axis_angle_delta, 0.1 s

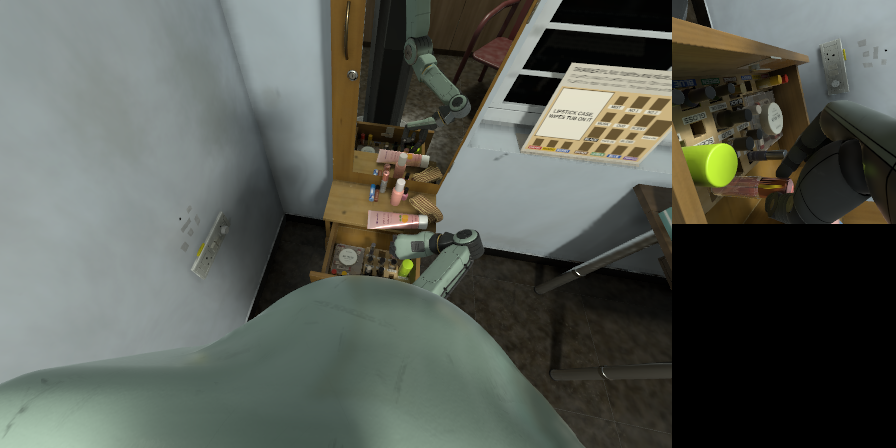R 567 -97 130, 52 24 -82, -40 92 2, 8, tips 19 37 148, 21 74 150, 8 54 76, -14 51 67. Base. Camera 96 16 1005, 50 13 -86, 25 -97 0

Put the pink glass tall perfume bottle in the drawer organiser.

position: 0.0 0.0 -0.4; rotation: -0.73 -0.35 -0.58 0.1; gripper: 0.0; thumb: 0.1 1.2 -0.3; index: 0.2 -1.3 -0.4; middle: 0.0 -0.1 0.1; ring: 0.0 0.0 0.0
base: 0.0 0.0 0.0
